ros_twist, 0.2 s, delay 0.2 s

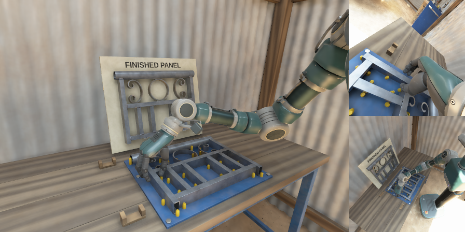R 516 -29 48, 1 1 -100, 59 81 1, 31, tips 15 24 125, 23 70 126, 6 70 126, -10 41 65, -22 39 59. Base. Camera 265 415 400, 37 -88 -30, -92 -40 3

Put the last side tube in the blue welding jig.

twist: {linear: {x: -0.096, y: -0.059, z: 0.177}, angular: {x: -0.02, y: -0.01, z: 0.00}}
gripper: {position: 0.051}
thumb: {thumb_x: 0.000, thumb_y: -0.051, thumb_z: 0.000}
index: {index_x: 0.000, index_y: 0.052, index_z: 0.000}
middle: {middle_x: 0.000, middle_y: 0.050, middle_z: 0.000}
ring: {ring_x: 0.000, ring_y: 0.000, ring_z: 0.000}
little: {little_x: 0.000, little_y: 0.000, little_z: 0.000}
cmd_vel: {linear: {x: 0.000, y: 0.000}, angular: {z: 0.00}}
